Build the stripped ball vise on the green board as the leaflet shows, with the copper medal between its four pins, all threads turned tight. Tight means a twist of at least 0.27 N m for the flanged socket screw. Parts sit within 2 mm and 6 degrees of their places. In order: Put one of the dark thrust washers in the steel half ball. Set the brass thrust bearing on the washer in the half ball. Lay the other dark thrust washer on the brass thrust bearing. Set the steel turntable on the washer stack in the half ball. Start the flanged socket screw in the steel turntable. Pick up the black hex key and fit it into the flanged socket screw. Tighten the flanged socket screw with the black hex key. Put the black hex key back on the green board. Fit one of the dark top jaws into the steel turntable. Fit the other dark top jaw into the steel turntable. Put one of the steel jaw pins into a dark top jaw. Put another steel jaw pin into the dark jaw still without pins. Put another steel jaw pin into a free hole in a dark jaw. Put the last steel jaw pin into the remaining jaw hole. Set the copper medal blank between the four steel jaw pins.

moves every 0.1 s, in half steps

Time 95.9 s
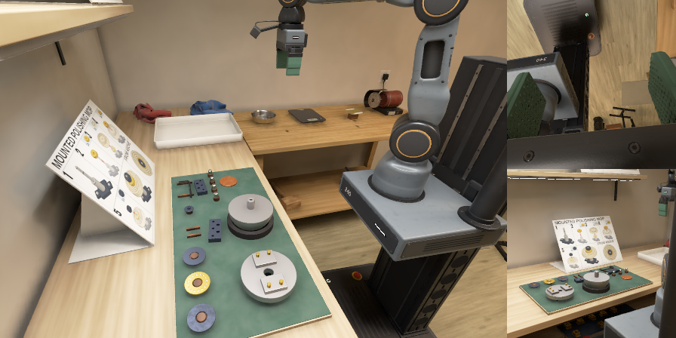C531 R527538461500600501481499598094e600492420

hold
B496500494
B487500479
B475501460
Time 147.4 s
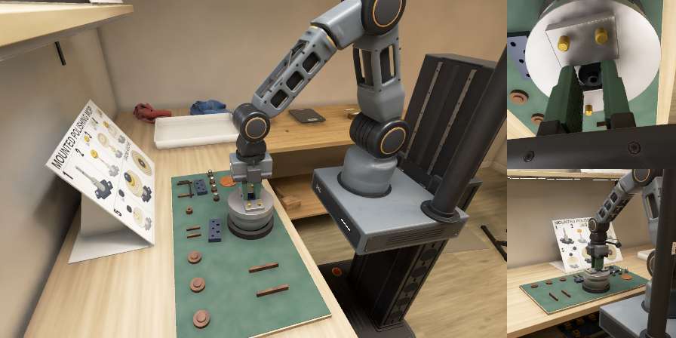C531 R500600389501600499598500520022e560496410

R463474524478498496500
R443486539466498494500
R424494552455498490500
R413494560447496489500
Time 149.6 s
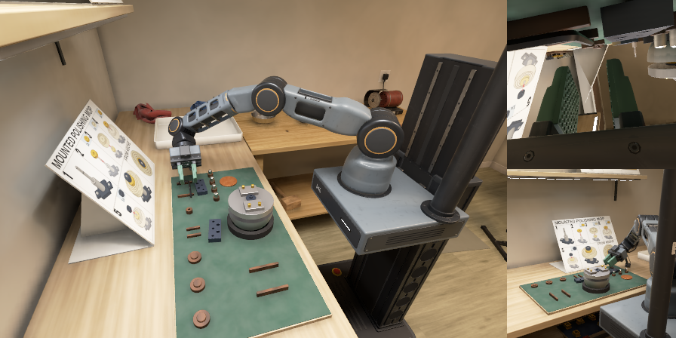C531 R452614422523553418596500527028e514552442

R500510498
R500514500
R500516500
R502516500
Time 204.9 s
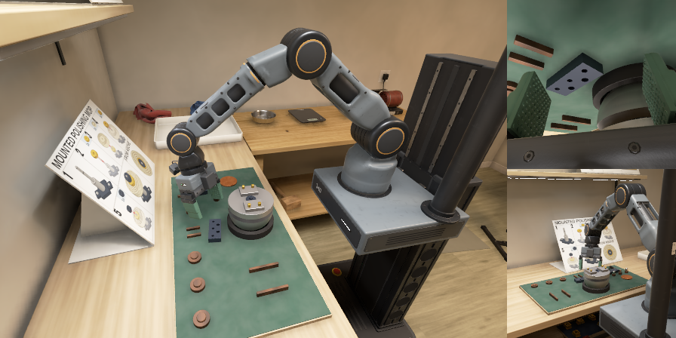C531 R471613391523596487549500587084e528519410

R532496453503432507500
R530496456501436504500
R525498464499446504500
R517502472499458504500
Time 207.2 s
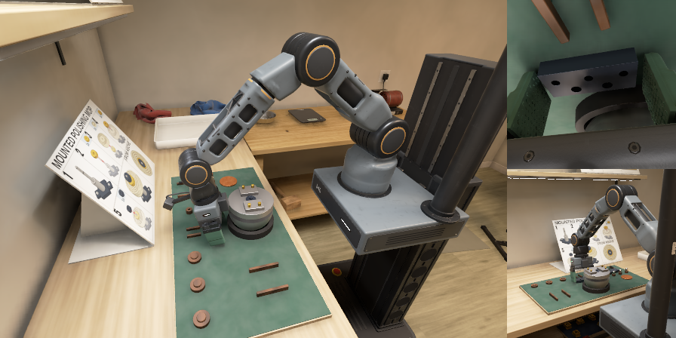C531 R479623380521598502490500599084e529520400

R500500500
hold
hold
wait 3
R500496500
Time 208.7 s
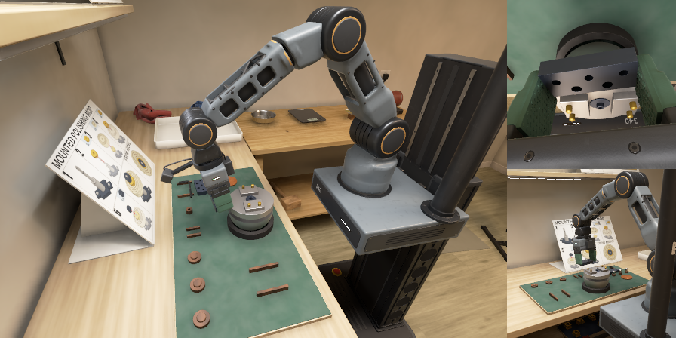C531 R483598383519598508459500591072e542507404

R531478530500428500500
R530492527500426498500
R530496527500426498500
R530496527500426500500
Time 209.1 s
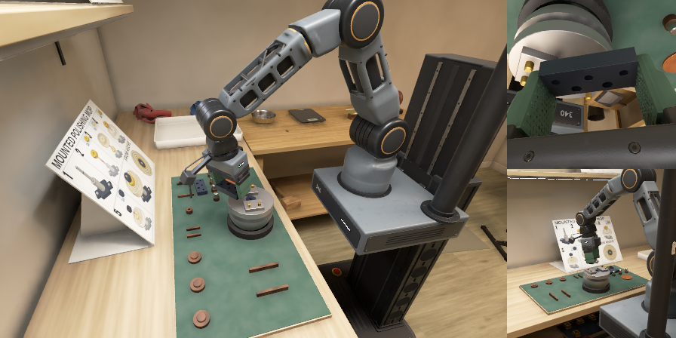C531 R489595390512598517418501557072e550502406

R530494527500426500500
R530494527500426500500
R528496525498430500500
R525496522498438500500
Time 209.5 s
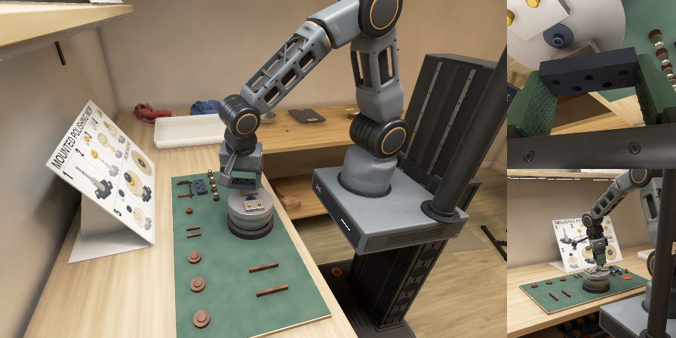C531 R496594395502598520400500506072e559497409

R519498518500448500500
R512508510500468500500
R507516505500484500500
hold
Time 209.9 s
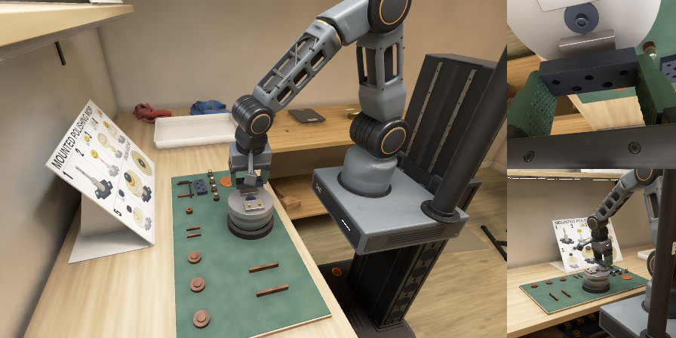C531 R499596398496598520402500479072e563495411

hold
R500498500
hold
hold
R500500500
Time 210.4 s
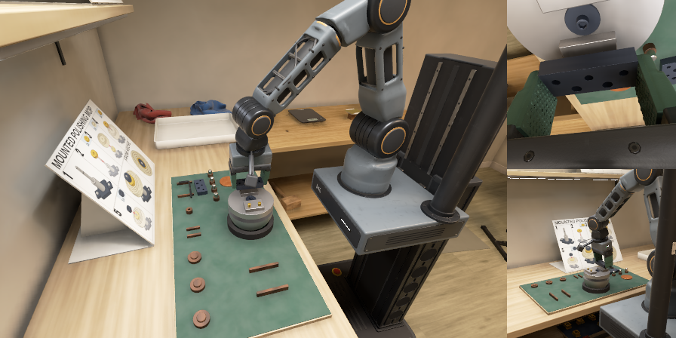C531 R499596398496598520402500478072e562495411

R498504502
R498506502
R498508502
R500508500
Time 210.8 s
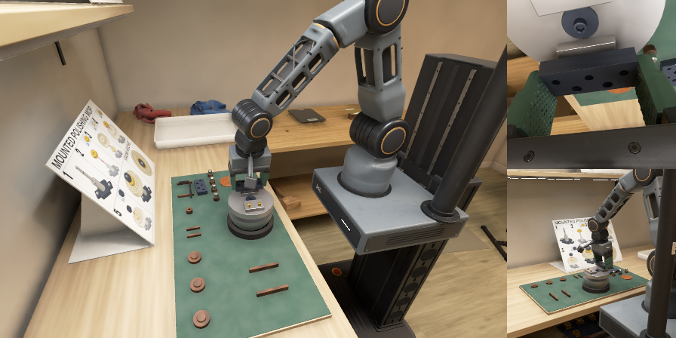C531 R498598398496598520402500478072e561496410

R500510500
R500508500
R500508500
hold
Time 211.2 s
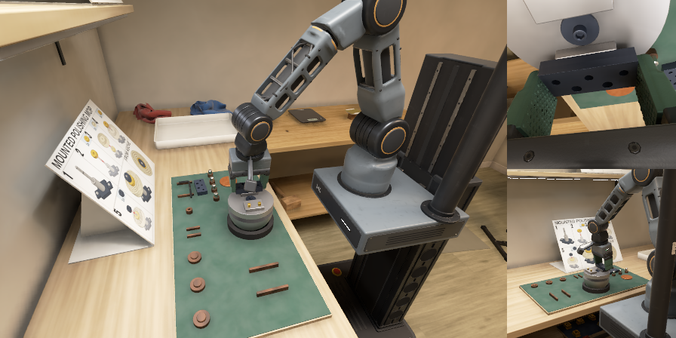C531 R498600398496598520402500478072e560496410

hold
R498504500500496500500
R498504500500492500500
R496502499500490500500
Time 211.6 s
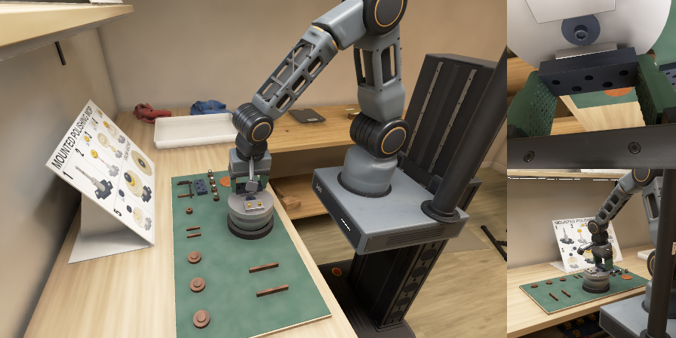C531 R498600398495598520403500475072e560496410

R496502499500492500500
hold
hold
R498502500498500498500
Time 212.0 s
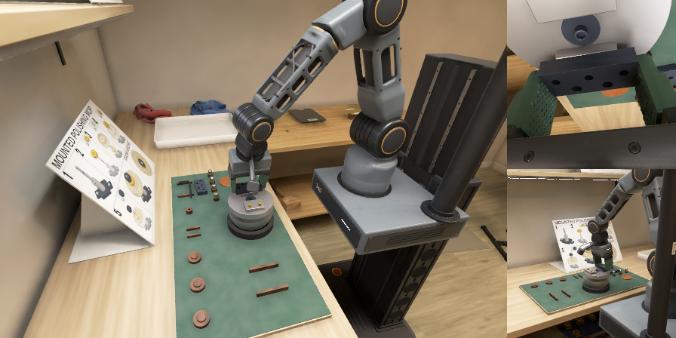C531 R498600398494598520404500473072e560496410

hold
hold
R498502500500500500510
R498502500500500500509
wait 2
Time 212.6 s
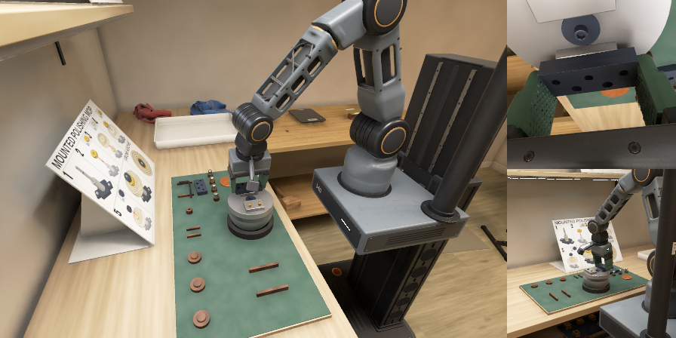C531 R498600398495598520404500473072e560496410

hold
hold
hold
hold
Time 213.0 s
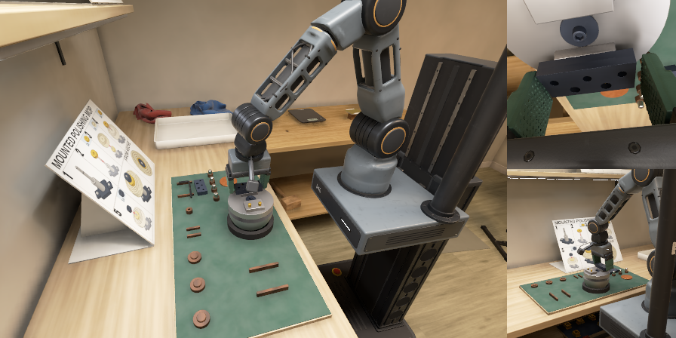C531 R498600398495598520404500473081e560496410

hold
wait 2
R500488500
R500476502500502500503
R493472507500508500500
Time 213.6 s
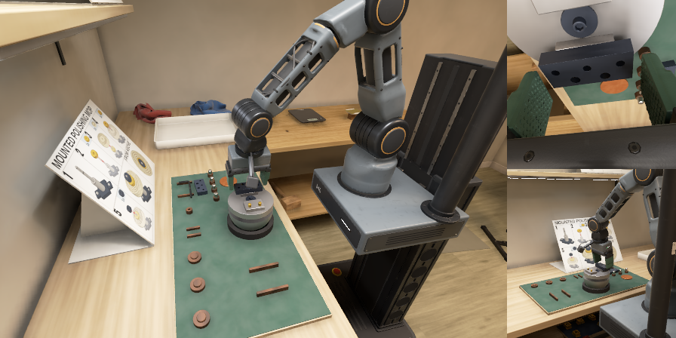C531 R498597399495598520403500474081e561496410

R485478514500516500500
R474490524500530500500
R463502536500546500500
R451510546500558498500
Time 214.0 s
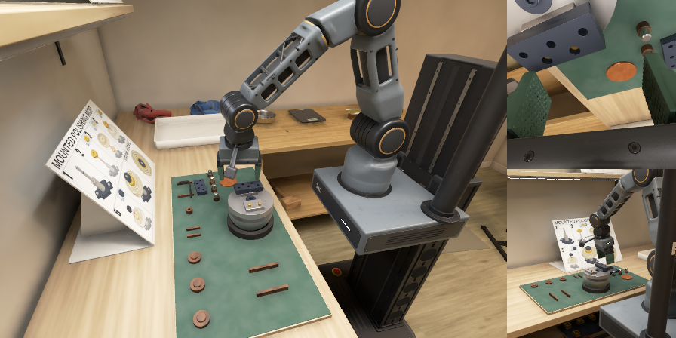C531 R491595405501598520400500501084e558497411

R444518551500566498500
R442528553502570500500
R440536553502572500500
R441538551502572500500
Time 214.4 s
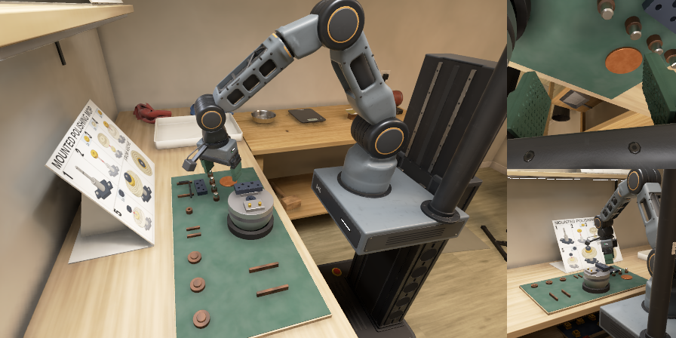C531 R478601416512598517414501551084e544504414

R439540548502572500500
R439542546500570502500
R442540543500566502500
R451534536502556500500
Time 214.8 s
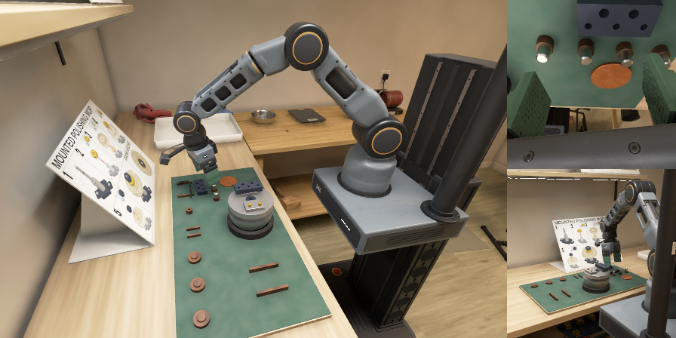C531 R466610425519598510450501587084e529516419

R461528528502542500500
R477524516500524500500
R490522508500512502500
R498514502
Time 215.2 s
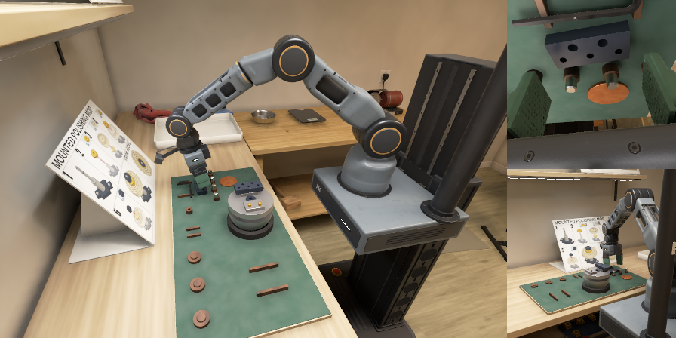C531 R461615429520598507466500594084e524523422

hold
hold
hold
R500508500
R500518500
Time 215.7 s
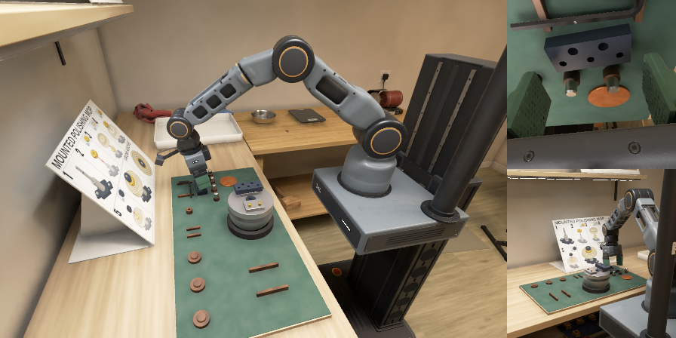C531 R461616429520598507466500594084e523524422

R500526500
R500528500500498500500
R500524500
R500520500
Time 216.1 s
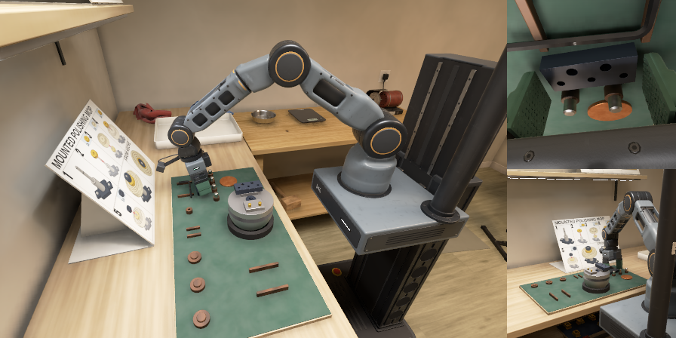C531 R461622429520598507465500594084e521526422

hold
R500502500
R500500500500500500478
hold
hold
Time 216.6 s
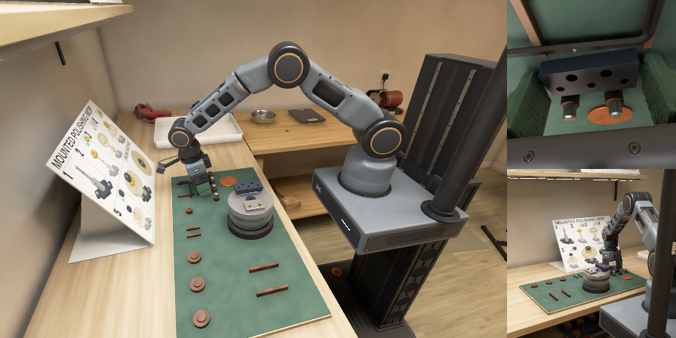C531 R461623429520598507465500594083e521527422

hold
hold
hold
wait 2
R500496500
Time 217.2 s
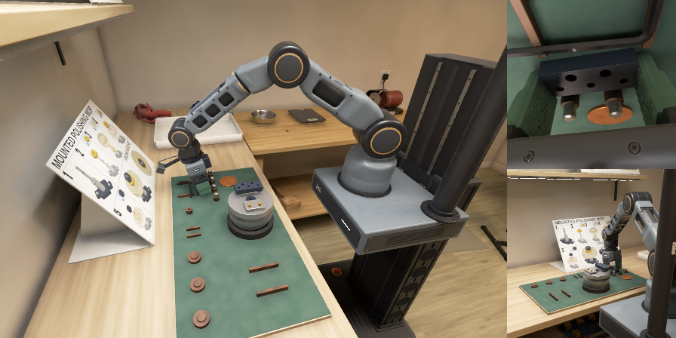C531 R461623429520598507465500594072e521527422

R500488500
R505468495500496500500
R510452488500488500500
R523442472500474500500
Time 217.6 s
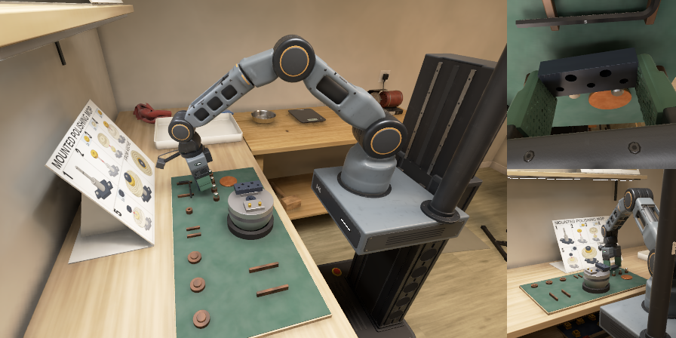C531 R463615427519598508459500591072e524523421

R538440458500460500500
R550436446500450500500
R555432440500444500500
R555432438498440498500
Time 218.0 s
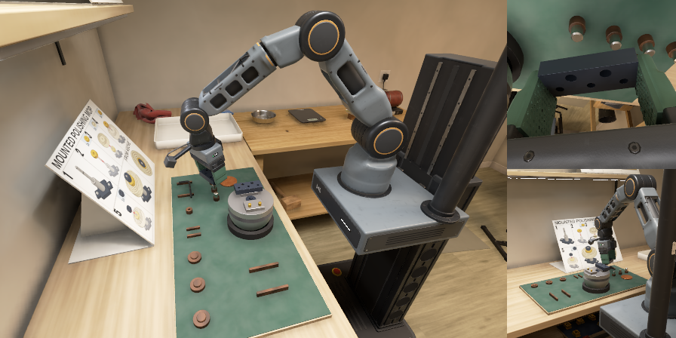C531 R474602415514598515427500569072e536510415

R555436440498442498500
R548452445500450500500
R545468449500454500500
R551482442500448498500
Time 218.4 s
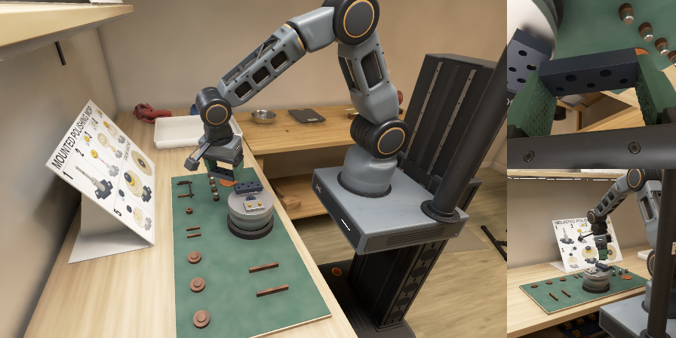C531 R484593403508598519407500537072e549501411

R558492433498438498500
R561498429498436500500
R561500431500438500500
R551502442500448500500
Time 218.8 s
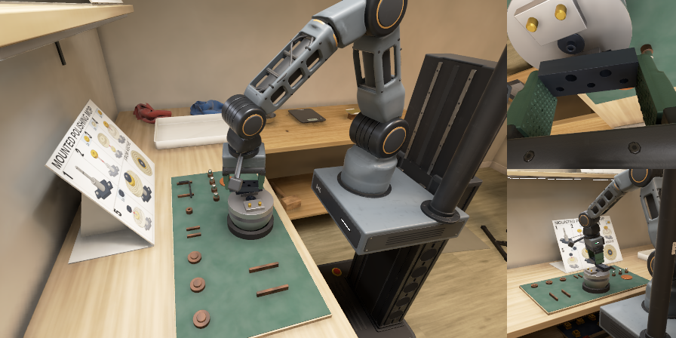C531 R497593388498598521400500491072e560497407

R538506456498460500500
R523514473498476500500
R510518488498488500500
R503512496
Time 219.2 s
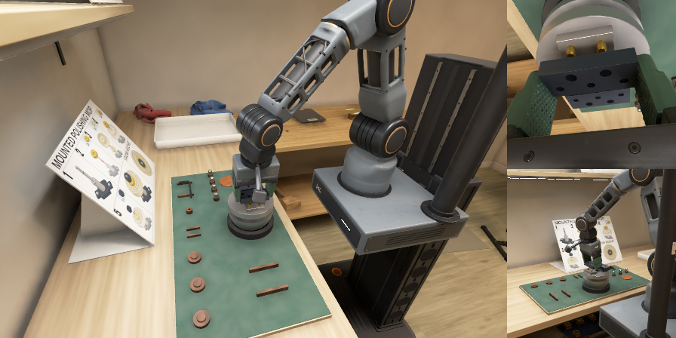C531 R502596383495598520403500475072e562496406

hold
hold
hold
R500500500
R502502498
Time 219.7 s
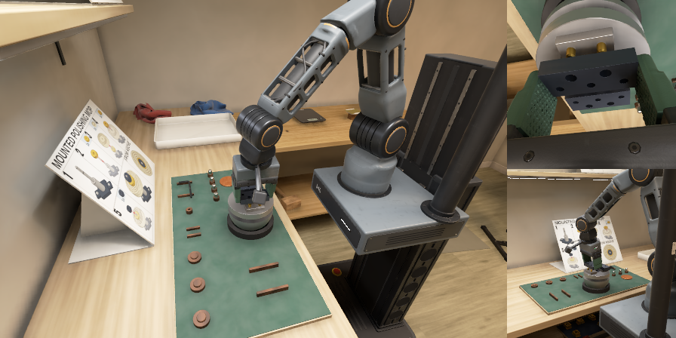C531 R502596383495598520403500475072e562496406

R502506498502502500500
R502508498
R500508500
R500508500
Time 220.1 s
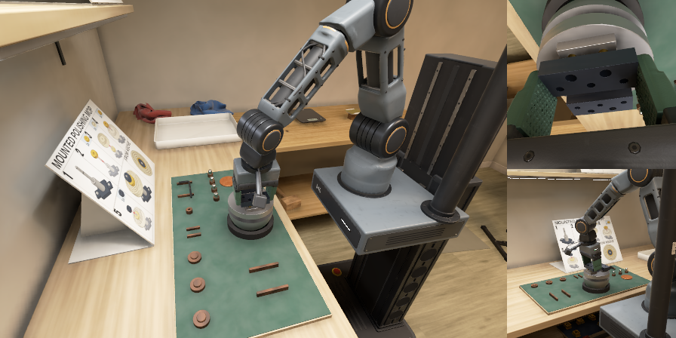C531 R502598383495598521403500476072e561497405

R500510500
R500510498
R500508498
hold
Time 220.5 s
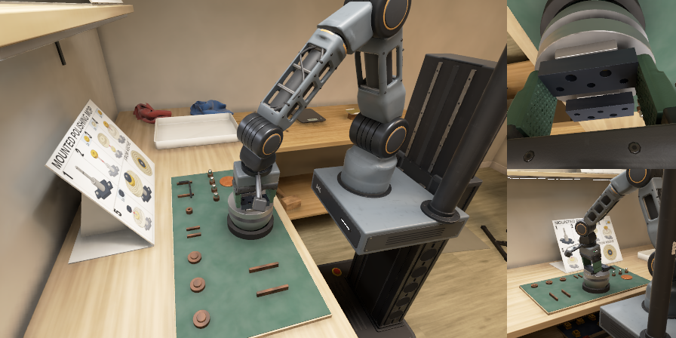C531 R502600383495598521403500476072e560497404

hold
R500502500500500500510
R500502500500500500509
hold
hold
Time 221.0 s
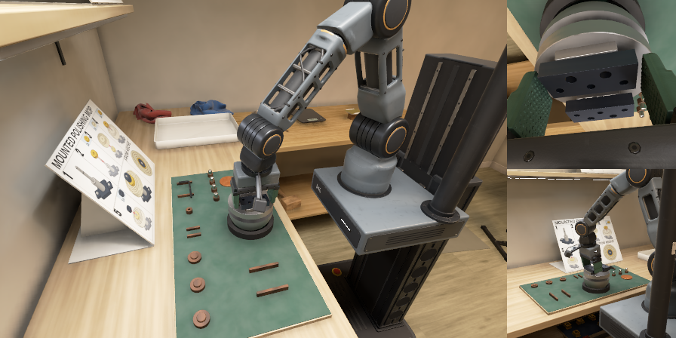C531 R502600383495598521403500475081e560497404

hold
hold
hold
R500488500
R500476500500502500460
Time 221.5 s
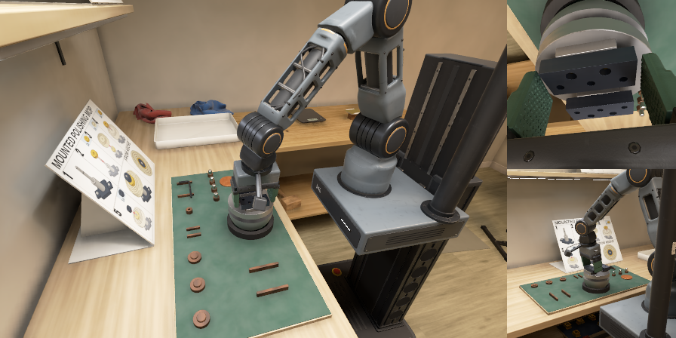C531 R502599383495598521403500476081e561497405

R495472505498508500460
R490478512498518500460
R480488523496532499460
R470498531494548499460
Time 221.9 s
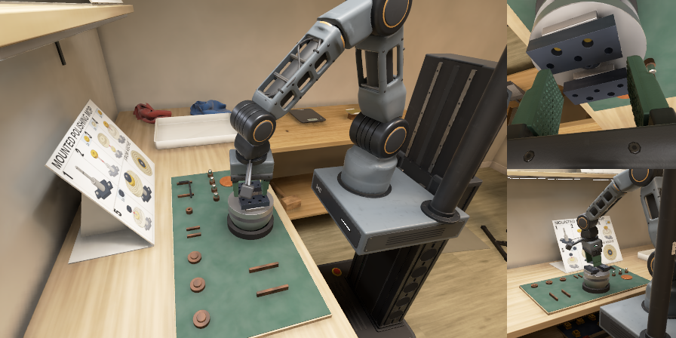C531 R499595387499598519400500494054e561496407

R462502542492560499465
R458504545492566501500
R457504547491568503500
R457502547491568505500
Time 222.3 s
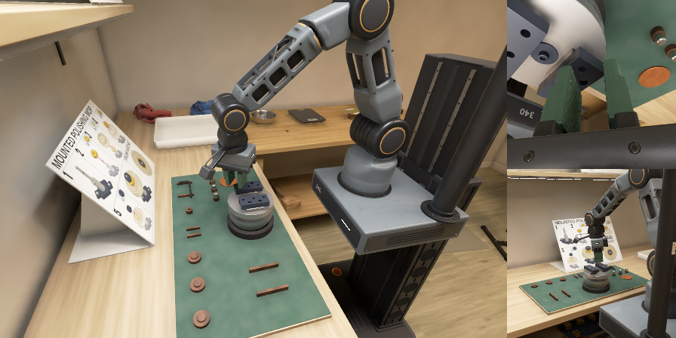C531 R490595396506599511409501542024e554499410

R457502549493570505500
R457502547493570505500
R457504547495570507500
R459508548497566508500
